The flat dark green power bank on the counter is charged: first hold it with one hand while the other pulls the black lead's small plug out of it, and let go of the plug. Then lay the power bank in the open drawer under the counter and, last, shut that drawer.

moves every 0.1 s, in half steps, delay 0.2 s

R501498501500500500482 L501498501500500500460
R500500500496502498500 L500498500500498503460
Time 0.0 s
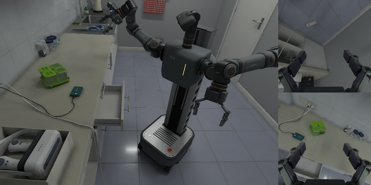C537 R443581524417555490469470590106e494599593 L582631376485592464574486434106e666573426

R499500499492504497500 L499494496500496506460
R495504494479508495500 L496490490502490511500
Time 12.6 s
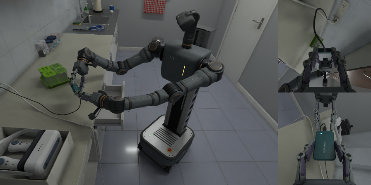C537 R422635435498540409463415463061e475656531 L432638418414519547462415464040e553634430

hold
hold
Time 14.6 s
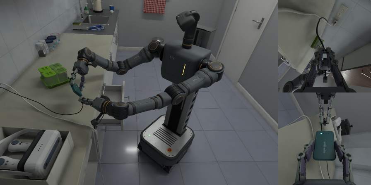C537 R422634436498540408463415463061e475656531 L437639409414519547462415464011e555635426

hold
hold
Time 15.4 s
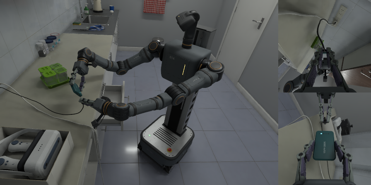C537 R422635435498540408463415463061e475656531 L438639408414519547462415464011e556635425

hold
hold
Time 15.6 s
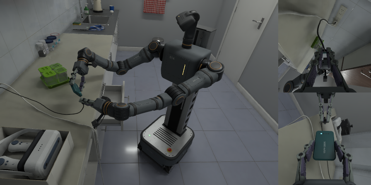C537 R422635435498540408463415463061e475656531 L438639408414519547462415464011e556636426

L506506503497500500500
L506516503490500498500
L501536504479500497500
L498554504466500495500
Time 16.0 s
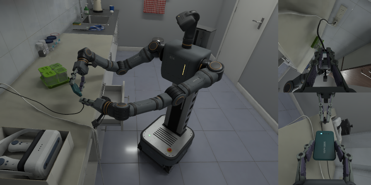C537 R422635435498540408463415463061e475656531 L438639409414519547462415464011e556636426

L496574504456500493500
L497584503451500493500
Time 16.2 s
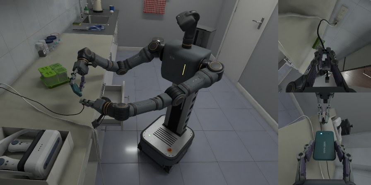C537 R422635435498540408463415463061e475656531 L438641409414520547462414467011e556637426

L497584503455500492500
L500578503465498494500
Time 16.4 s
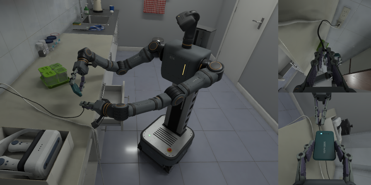C537 R422635435498540408463415463061e475656531 L437647409414528544460411478011e555637427

L501562501478498496500
L504544502487498498525
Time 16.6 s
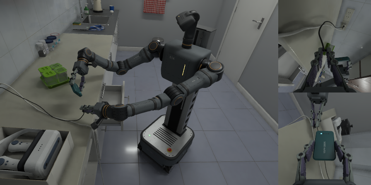C537 R422635435498540409463415463061e475656531 L436654409415535540458410490011e555639428

L504524502
hold
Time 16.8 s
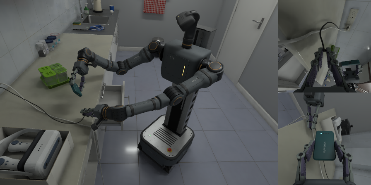C537 R422635435498540408463415463061e475656531 L436659409416539537457410496011e555640430

hold
hold
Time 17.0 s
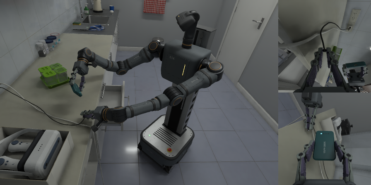C537 R422635435498540408463415463061e475656531 L436663409416540535457410499014e555641430

hold
hold
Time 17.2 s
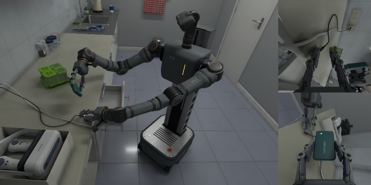C537 R422635435498540408463415463061e475656531 L436664409416541535456410499030e555641430

L507496502
L507494502
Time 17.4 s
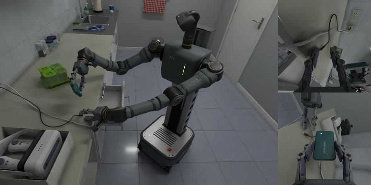C537 R422635435498540408463415463061e475656531 L436664409416541535456410499036e555641430

L514488498
L523480493501502501500
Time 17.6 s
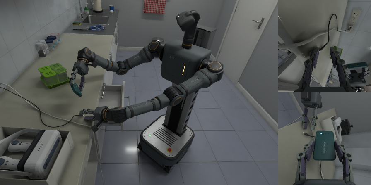C537 R422635435498540408463415463061e475656531 L436664409416541535456410499036e555641430

L539468486
L551462481
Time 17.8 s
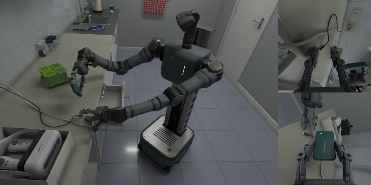C537 R422635435498540408463415463061e475656531 L436663409416541535456410499036e555641430

L552464483500500500500
L545472487
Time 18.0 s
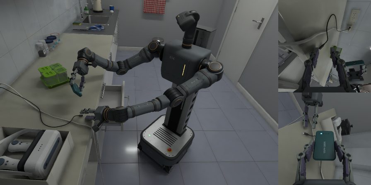C537 R422635435498540408463415463061e475656531 L438662408416540536457410499036e556644430

L530482494
hold
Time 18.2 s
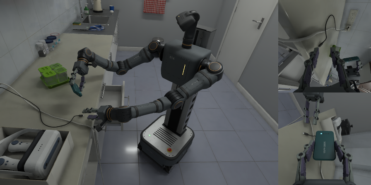C537 R422635435498540408463415463061e475656531 L442659406416540535457410499036e558648431

hold
hold
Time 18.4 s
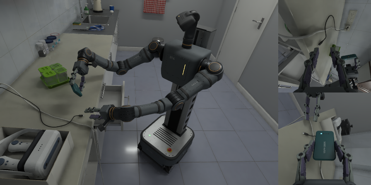C537 R422634435498540408463415463061e475656531 L444657405416540535457410499036e559650431

hold
hold
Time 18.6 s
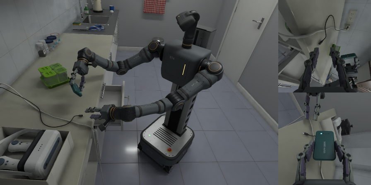C537 R422635435498540408463415463061e475656531 L445657405416540536456410499036e559651431

L503496500
L501496499
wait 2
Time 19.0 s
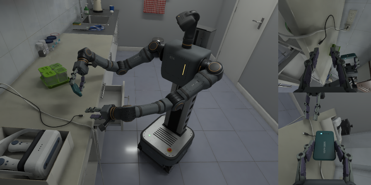C537 R422635435498540408463415463061e475656531 L445657405416540536457410499036e559651431

hold
hold
